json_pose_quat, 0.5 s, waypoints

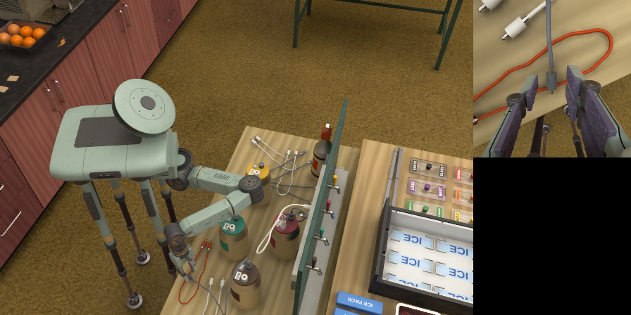R 253 -392 69, 12 -14 -98, -75 -66 0, 35. Base. Camera 487 -1330 1822, 0 67 -75, 100 -4 -4
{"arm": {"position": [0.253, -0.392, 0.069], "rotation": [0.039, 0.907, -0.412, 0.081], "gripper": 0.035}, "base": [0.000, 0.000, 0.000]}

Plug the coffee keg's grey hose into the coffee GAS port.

{"arm": {"position": [0.259, -0.397, 0.032], "rotation": [0.022, 0.913, -0.405, 0.048], "gripper": 0.027}}
